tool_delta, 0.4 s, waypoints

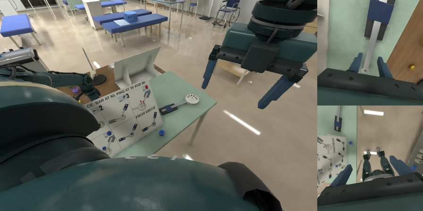R 165 181 200, 0 100 0, 85 0 -52, 110. L -396 589 515, 0 100 1, -69 -1 72, 44. Base. Head 31 49. Camera 646, 0 75 66, 100 0 0

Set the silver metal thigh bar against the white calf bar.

R500500500 L496498535500500499500 B500500500 E500499
